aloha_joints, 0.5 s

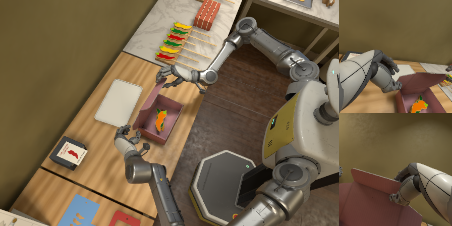R joints 60 58 -88 116 -40 -56 136, 661 -74 248, 67 47 -57, 65 0 76, 26, tips 15 28 135, 25 72 135, 7 69 135, -11 68 131. L joints 59 74 -77 111 55 -8 94, 678 197 222, 0 -82 -57, -100 -1 0, 30, tips 15 -27 134, 25 -74 136, 6 -73 135, -11 -75 131. Torso joints 740. Base. Camera 469 557 1145, 9 -48 -87, -92 -37 11
[1.033, 1.298, -1.346, 1.941, 0.965, -0.137, 1.640, 0.29, 0.015, -0.027, 0.134, 0.025, -0.074, 0.136, 0.006, -0.073, 0.135, -0.011, -0.075, 0.131, 1.056, 1.006, -1.540, 2.016, -0.697, -0.985, 2.365, 0.25, 0.015, 0.028, 0.135, 0.025, 0.072, 0.135, 0.007, 0.069, 0.135, -0.011, 0.068, 0.131, 0.740, 0.000, 0.000, 0.000]

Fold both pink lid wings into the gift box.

[1.032, 1.296, -1.347, 1.939, 0.965, -0.136, 1.639, 0.29, 0.015, -0.028, 0.134, 0.025, -0.073, 0.135, 0.006, -0.073, 0.135, -0.011, -0.074, 0.131, 1.141, 1.239, -1.541, 2.264, -0.408, -0.937, 2.319, 0.29, 0.014, 0.027, 0.135, 0.025, 0.073, 0.135, 0.006, 0.074, 0.135, -0.011, 0.074, 0.131, 0.741, 0.000, 0.000, 0.000]
